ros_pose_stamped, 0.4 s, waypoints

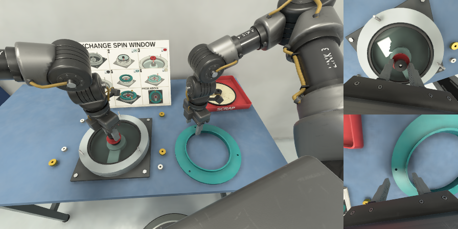R 431 -257 40, 0 0 -100, -100 -9 0, 60. L 486 55 83, 0 -1 -100, -85 -53 0, 39. Base. Camera 123 -30 527, 62 -26 -74, -39 -92 0
right_pose: {position: {x: 0.4311, y: -0.2568, z: 0.0396}, orientation: {x: -0.740, y: 0.673, z: 0.000, w: 0.000}}
right_gripper: {position: 0.0601}
left_pose: {position: {x: 0.4861, y: 0.0550, z: 0.0826}, orientation: {x: 0.876, y: -0.483, z: 0.001, w: 0.003}}
left_gripper: {position: 0.0389}
base: {forward: 0.0000, left: 0.0000, turn_left: 0.000}

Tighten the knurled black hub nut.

right_pose: {position: {x: 0.4312, y: -0.2569, z: 0.0395}, orientation: {x: -0.740, y: 0.673, z: 0.000, w: 0.001}}
left_pose: {position: {x: 0.4865, y: 0.0552, z: 0.0822}, orientation: {x: 0.882, y: -0.471, z: -0.002, w: 0.003}}
left_gripper: {position: 0.0000}
